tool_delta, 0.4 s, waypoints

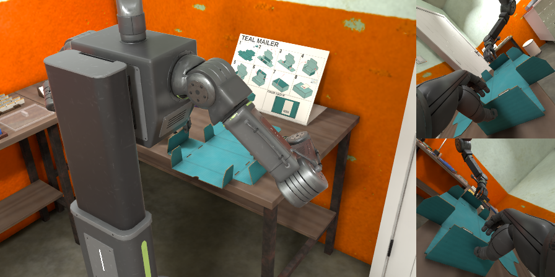R 135 812 1232, -29 89 35, -58 -45 68, 33, tips 12 15 104, 17 61 105, 3 61 105, -11 61 102, -23 63 92. L -126 812 1418, 42 89 -17, -83 46 33, 34, tips 12 -14 104, 18 -61 105, 3 -61 105, -10 -61 102, -23 -63 92. Base. Camera 879, -2 51 86, 100 3 0

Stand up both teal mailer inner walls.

R499499465517503493506t501498500i500504500m500504500r500504500l500503500 L520460481488500497494t501495500i500502500m500502500r500502500l500502500 B500500500
